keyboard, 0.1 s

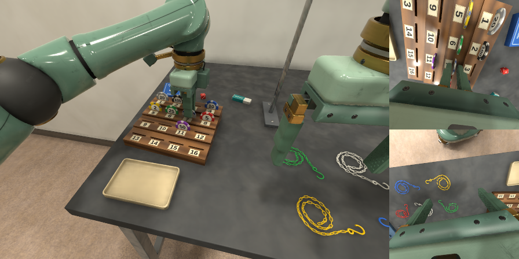R 170 178 146, 0 100 0, -100 0 10, 110. L -13 271 383, 0 100 0, 31 0 95, 14. Camera 325, 0 66 75, 100 0 0

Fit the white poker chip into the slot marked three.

L> f2
